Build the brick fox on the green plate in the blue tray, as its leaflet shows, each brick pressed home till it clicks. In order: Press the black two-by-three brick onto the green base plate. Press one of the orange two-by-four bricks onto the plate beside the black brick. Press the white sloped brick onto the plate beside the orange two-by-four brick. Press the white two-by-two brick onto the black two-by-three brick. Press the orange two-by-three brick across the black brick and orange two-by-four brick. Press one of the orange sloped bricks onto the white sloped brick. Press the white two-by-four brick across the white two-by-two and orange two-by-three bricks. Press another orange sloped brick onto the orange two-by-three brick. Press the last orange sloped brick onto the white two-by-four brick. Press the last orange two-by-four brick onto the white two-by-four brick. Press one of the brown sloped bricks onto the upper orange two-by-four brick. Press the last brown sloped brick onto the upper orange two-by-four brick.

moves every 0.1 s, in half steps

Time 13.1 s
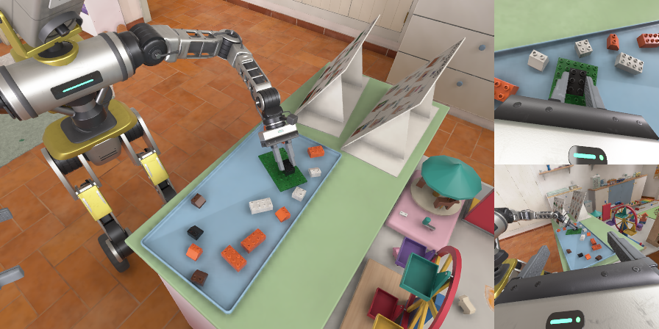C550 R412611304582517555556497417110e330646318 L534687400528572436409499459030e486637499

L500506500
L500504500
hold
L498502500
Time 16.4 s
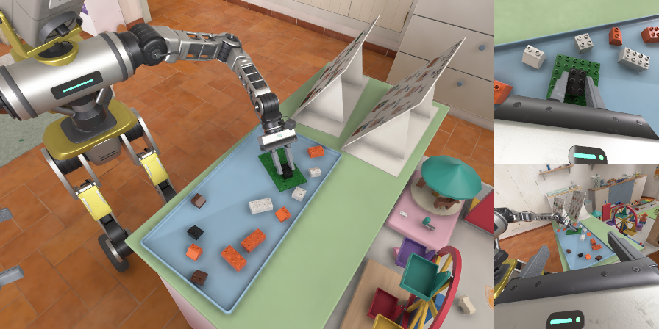C550 R412611304582517555556497417110e330646318 L533691399528572436408500461048e486640498

L500500500500500500540
L500500500500500500521
hold
hold
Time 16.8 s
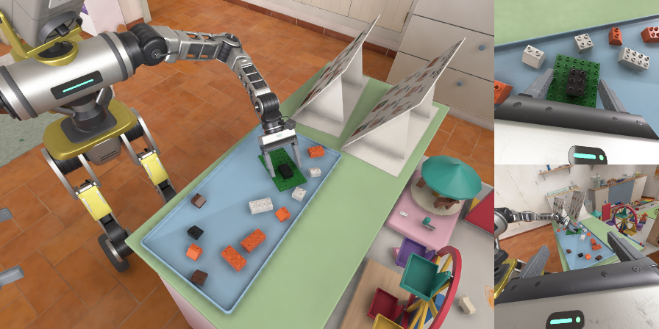C550 R412611304582517555556497417110e330645318 L533691399528572436408500461084e486640498

L500490498
L496464494500504500500
L486446478500512500500
L472454450498524500500
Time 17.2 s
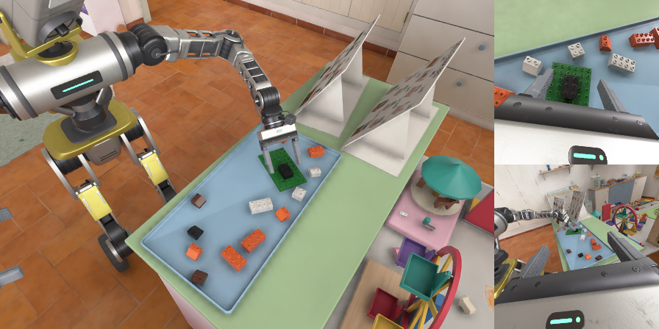C550 R412611304582517555556497417110e330645318 L531683396524572434406500466084e487637498

L461470430498532500500
L457480422498536500500
L457486422498536500500
L457490422498538500500
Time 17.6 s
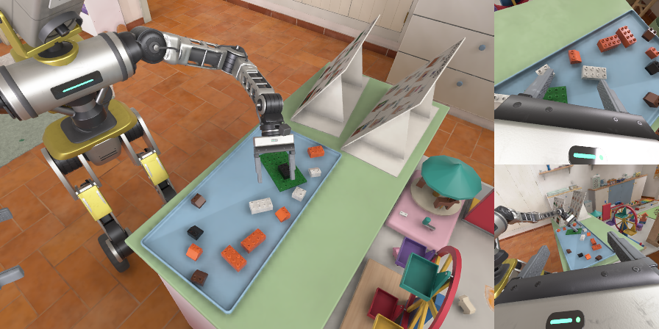C550 R412611304582517555556497417110e330646318 L522679379505571430400500492084e491645486

L457492422498538500500
L455494422496536500500
L455496424496536500500
L457498426498536500500
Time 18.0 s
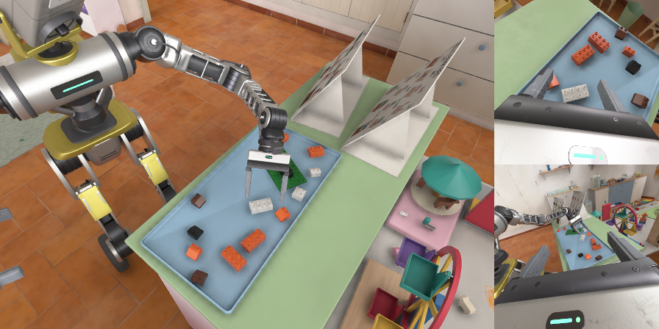C550 R412611304582517555556497417110e330646318 L512677362485569429402500521084e493652469

L457500426498536500500
L457502426498536502500
L457502426498536502500
L457504426498536500500
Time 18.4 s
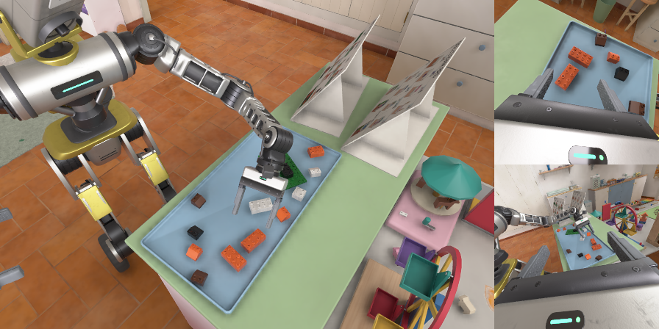C550 R412611304582517555556497417110e330645318 L503678346466568435412500547084e494654450

L457508428498536500500
L457514428498536500500
L461518434498534500500
L470526448500526500500
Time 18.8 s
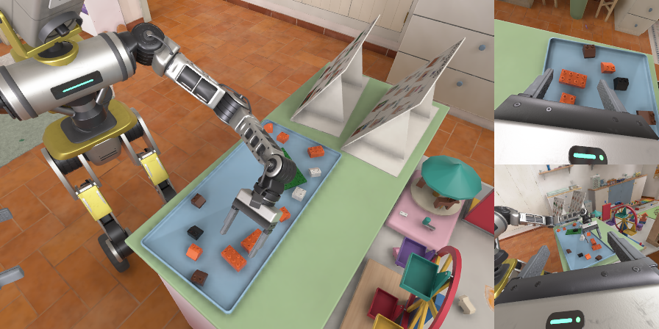C550 R412612304582517555556497417110e330646318 L494681332450567446427500568084e491651429

L482530468500516500500
L492524486
L500516496
L502508500500500500500
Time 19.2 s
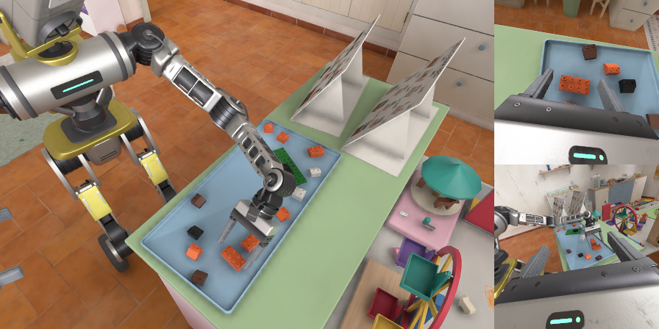C550 R412611304582517555556497417110e330646318 L492686329447567448430500572084e488650421

hold
hold
hold
L498518500500498500500
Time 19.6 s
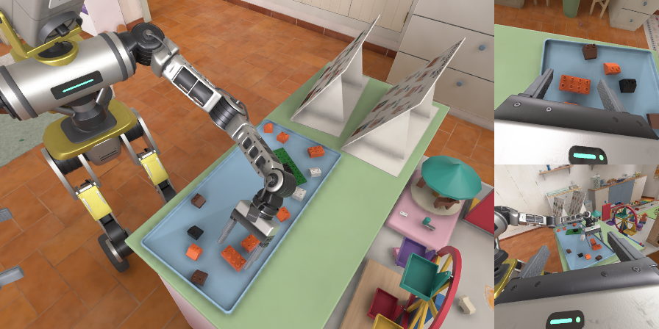C550 R412611304582517555556497417110e330646318 L492686329447567448430500572084e488649421

L494534498
L494534498500498500500
L500522500
L500512500
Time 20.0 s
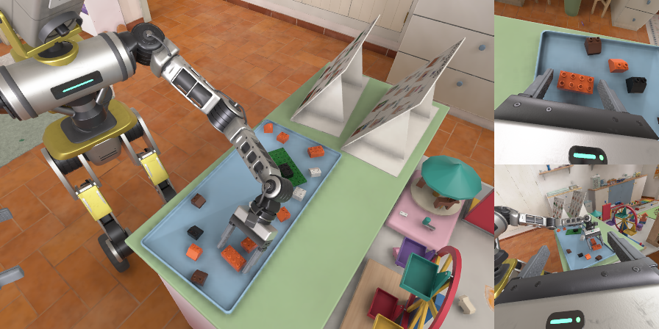C550 R412611304582517555556497417110e330646318 L492692329448567448429500571084e487652421

hold
L500500500
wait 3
L500500500500500500460
L500500500500500500460
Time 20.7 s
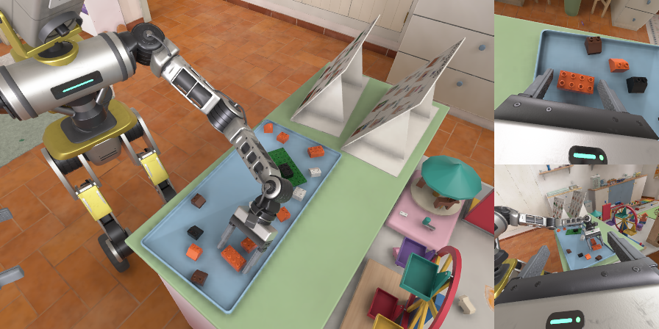C550 R412611304582517555556497417110e330646318 L491692328448567448429500571079e487652421

L500500500500500500460
L500500500500500500490
L500484502500498500490
L502456508500496500490
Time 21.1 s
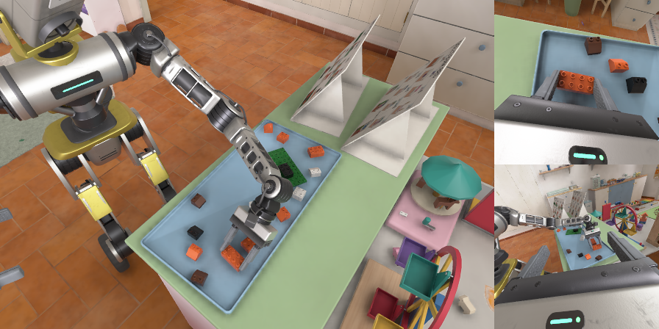C550 R412612304582517555556497417110e330646318 L491691328448567447429500570062e487652422

L514444528500488500500e518508546
L526452558500476502500
L535468580500468502500
L537478588500464500500
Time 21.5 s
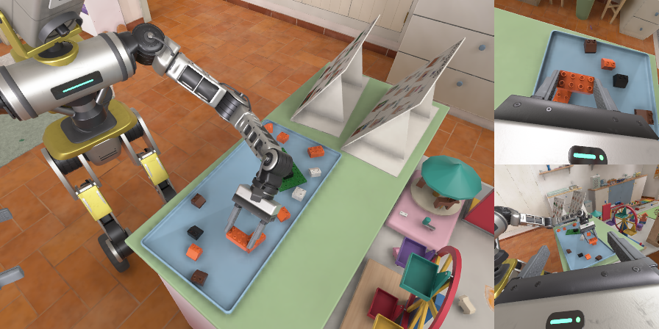C550 R412611304582517555556497417110e330646318 L497681340457567440419500558062e492655438

L537484588500464500500
L537488588498464500500
L537492588500464502500
L537494588500464502500
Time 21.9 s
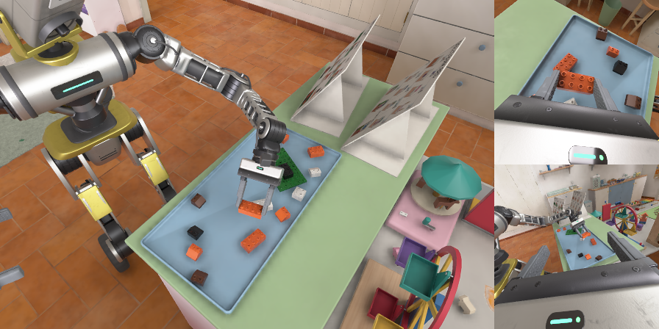C550 R412611304582517555556497417110e330646318 L505678359475567430406500533062e493655464

L539496588500464500500
L539496590500464500500e483466602
L539498590500464500500
L539502592500464500500
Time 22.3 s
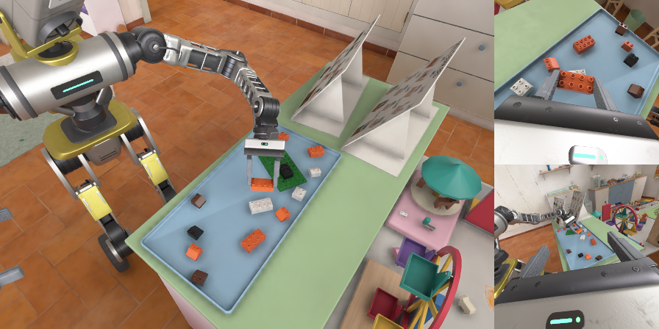C550 R412611304582517555556497417110e330646318 L513677378496567426400500506062e490647486

L535502582500468500500e489414582
L527504566500474500500e494414558
L520506552502478500500e490440540
L518506550500480500500e472494532
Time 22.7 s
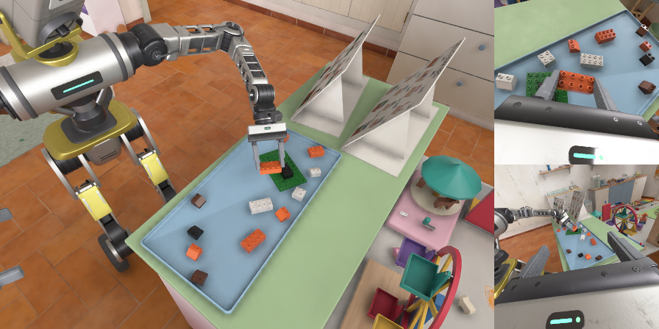C550 R412611304582517555556497417110e330646317 L520678393511567426401500485062e488630500

L527510566500474500500e442548540
L535518584500468500500
L533524578502470500500
L524528556502478500500
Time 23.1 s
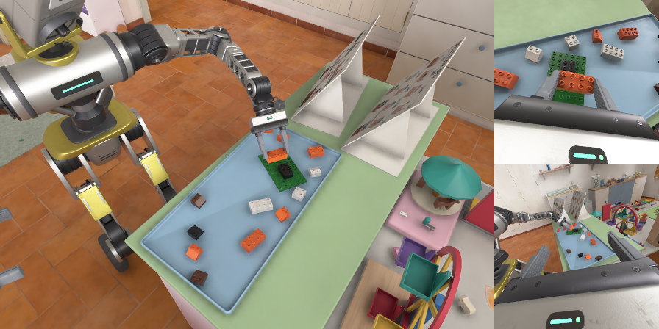C550 R412611304582517555556497417110e330646317 L526681408526567430406500465062e475640509

L514528530502488500500
L504522510500496500500
L500516500
L500512500
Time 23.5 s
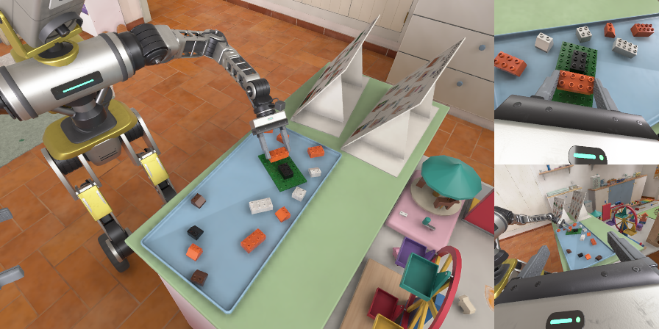C550 R412611304582517555556497417110e330646317 L528686412530567432408500460062e472643510

L500510500
L500506500
L500504500
hold
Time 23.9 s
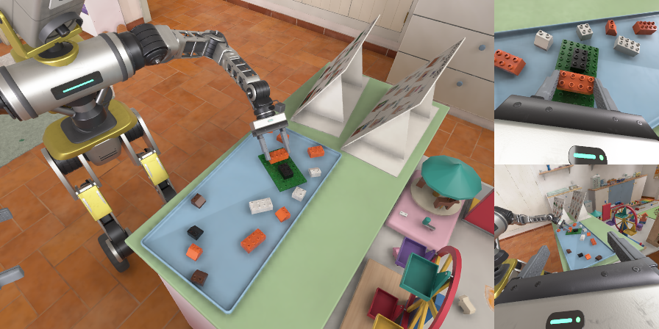C550 R412611304582517555556497417110e330646317 L528687412530567432408500460062e472643509

L500502500
hold
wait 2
L500504498
L500508498
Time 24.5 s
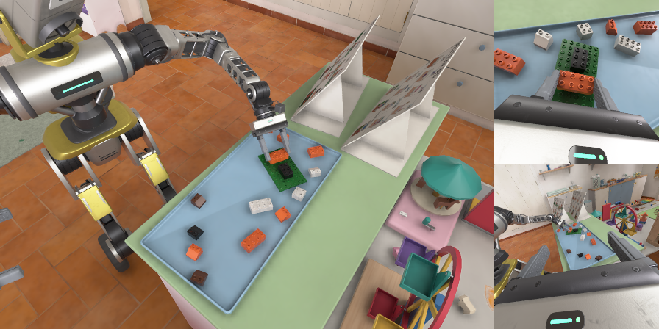C550 R412611304582517555556497417110e330646317 L528688412529567432408500460062e472643509

L500510500
L500508500
L500508500
L500508500502500500500
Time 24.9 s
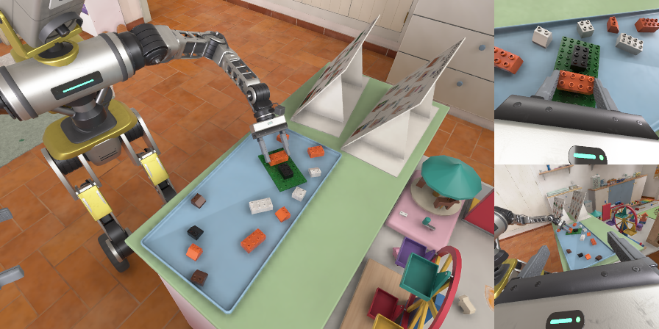C550 R412611304582517555556497417110e330646317 L528690412529567432408500460062e472644509

L498516504504500502500
L496530506506500506500
L494544510508500508500
L492556512512500510500
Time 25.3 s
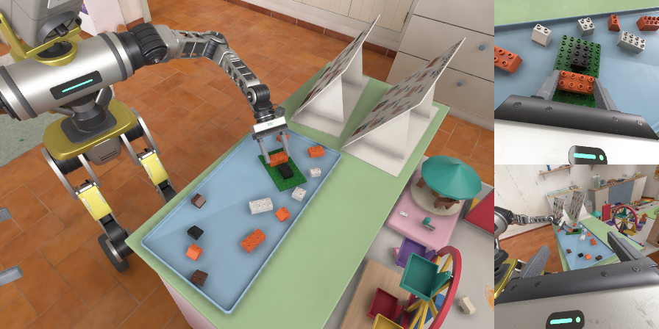C550 R411611304582516555556497417110e330646318 L528691412529567432408500460062e472644509

L492554512
L492552512
L494532508506500506500
L498512504502500502500
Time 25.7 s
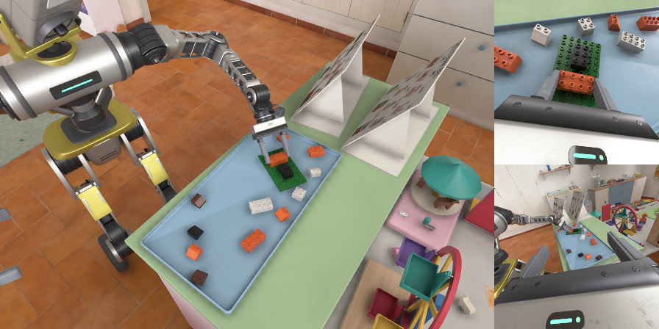C550 R411612304582516555556497417110e330646318 L528691412529567432408500460062e472644509

L498508502
L498506502
hold
hold
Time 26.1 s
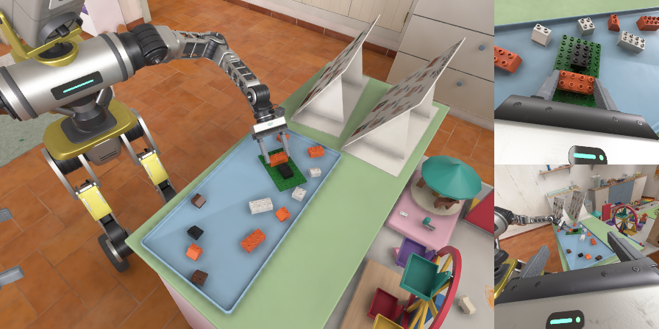C550 R412611304582517555556497417110e330646317 L528691412529567432408500460062e472644509

L498506502502500502518
hold
hold
hold
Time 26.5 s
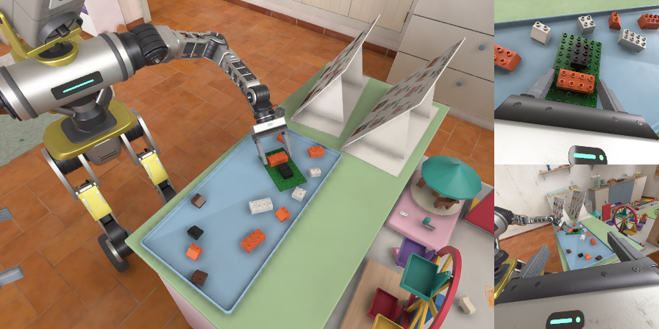C550 R412611304582517555556497417110e330646317 L527691412529568432408500460080e472644509

L506484498500502500500e508486502
L514454494498504498500e516476500
L534446484498508498500
L560462469500516500500
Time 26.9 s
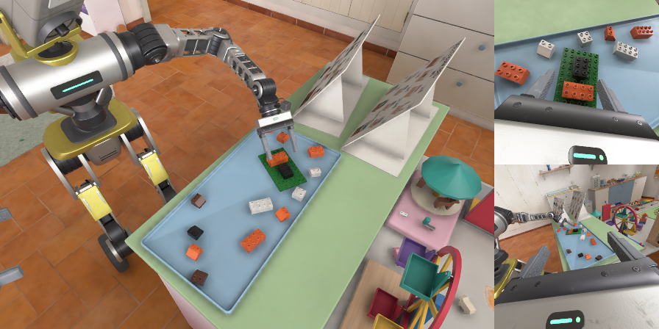C550 R412611304582517555556497417110e330645318 L533683410526567430406500465080e476640508

L578478465500520500500e580444451
L572488475500518500500e560466453
L558496484500514500500e534512456
L550500482500512500500e520548450
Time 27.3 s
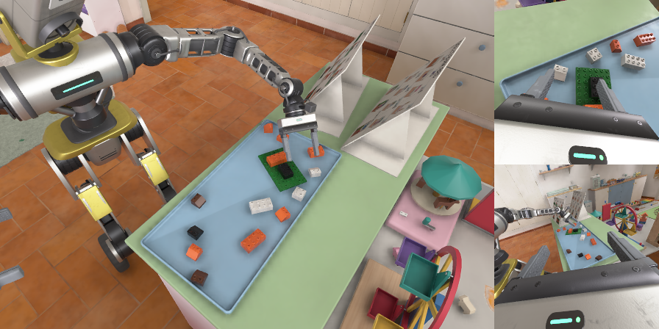C550 R412611304582517555556497417110e330646317 L547681404517567428403500477080e489634498

L548504478500512498500e516558442
L546514478500512498500e517552434
L540520482500510500500
L524520490500506500500
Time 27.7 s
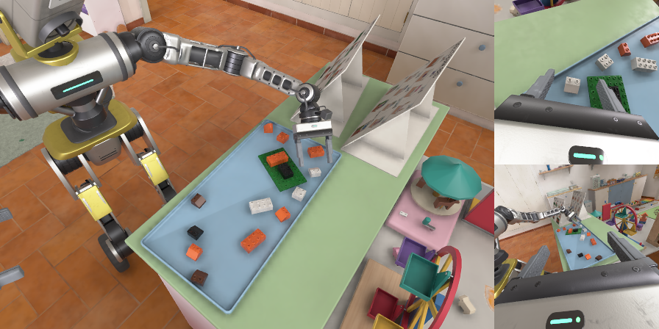C550 R412611304582517555556497417110e330645318 L556684400510567427401500486080e492645484

L508514498
L500508500
hold
hold
hold
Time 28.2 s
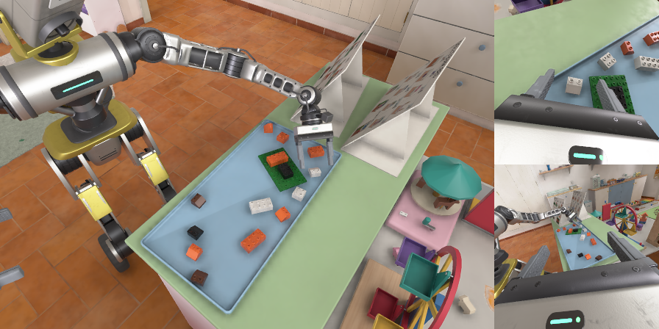C550 R412611304582517555556497417110e330646318 L556686400511567427401500486080e492646483

L500498500500500500472
hold
L500500500
hold
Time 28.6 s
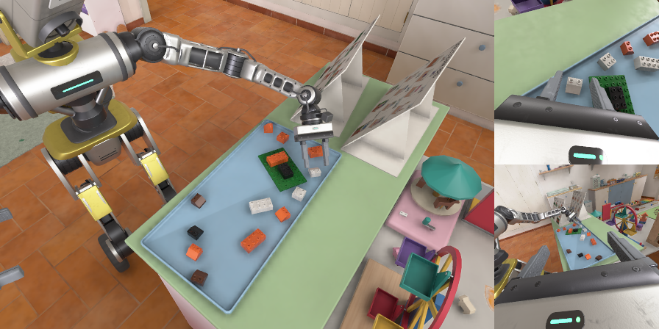C550 R412611304582517555556497417110e330646318 L556685400511567427401500486052e492646483

L500506500
L500522500
L500534500
L500530500
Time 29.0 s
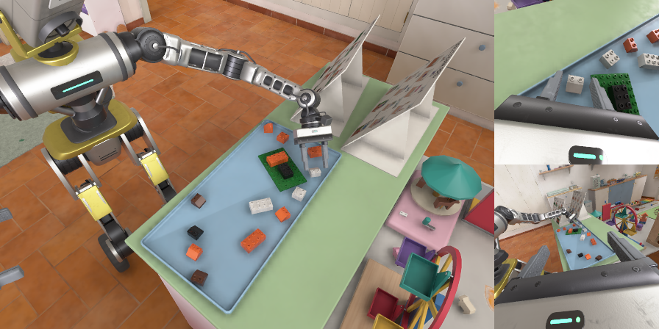C550 R412611304582517555556497417110e330646318 L556689400511567427401500486052e492648482

L500520500
hold
hold
hold
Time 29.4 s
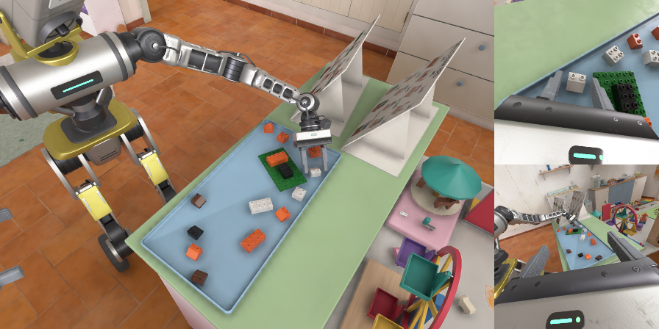C550 R412611304582517555556497417110e330646318 L556692400510567427401500486052e491649481

L500500500500500500460
L500500500498500500460
L500500500498500500466
hold
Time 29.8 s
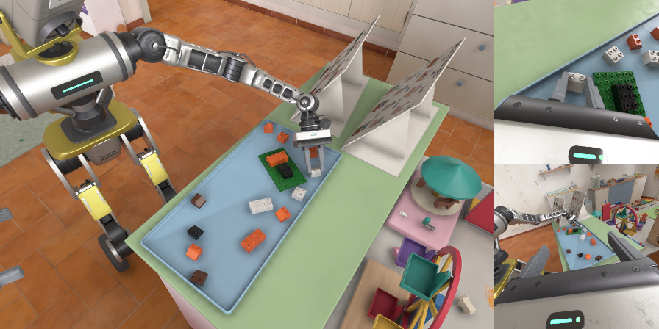C550 R412611304582517555556497417110e330646318 L556692400510567426401500486030e491649481

L498492500
L496466502502498500500
L490446508500496500500
L472452520500494500500e494454556
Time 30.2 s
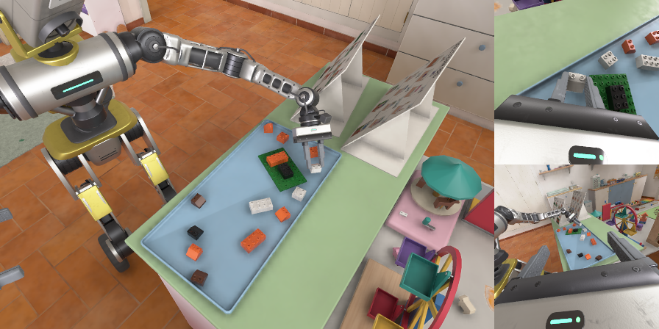C550 R412611304582517555556497417110e330646318 L555686401512567427401500484030e492645485

L458470528500490500500
L452476528500490500500
L452482524500490500500e478448556
L454488522500492502500e472476544
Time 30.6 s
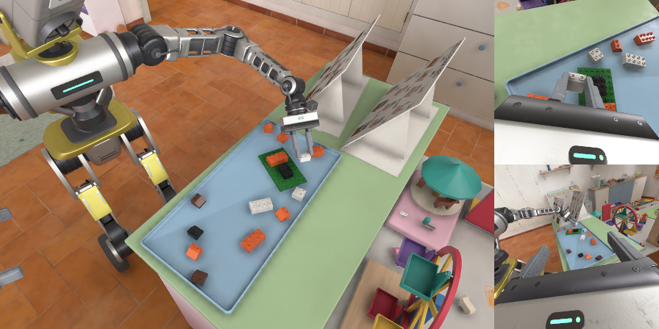C550 R412611304582517555556497417110e330646318 L546680407518567428403501477030e488633499

L456492524500492502500e462508538
L458492528500490500500e452534534
L444494536500486500500e430554539
L428496547500484500500
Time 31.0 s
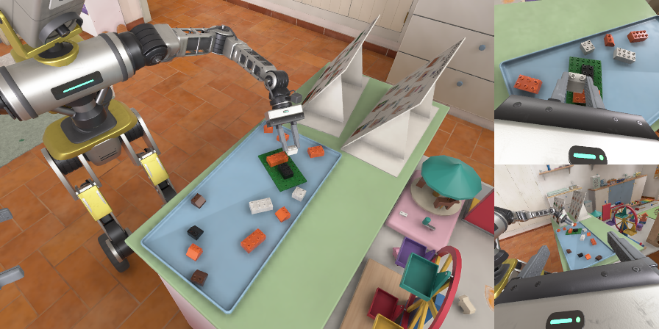C550 R412612304582517555556497417110e330646317 L535678413523567429405500469030e477639507

L434502545500484500500
L452514532500488500500
L474522516500494500500
L490520506
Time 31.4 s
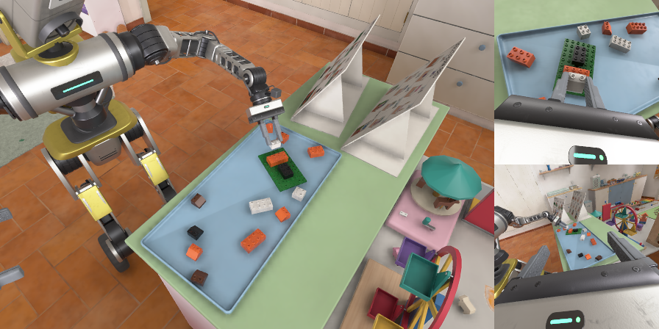C550 R412611304582517555556497417110e330646317 L525680420530567432408500460030e463645514

L498516500
L500514500
L500510500
L500506500
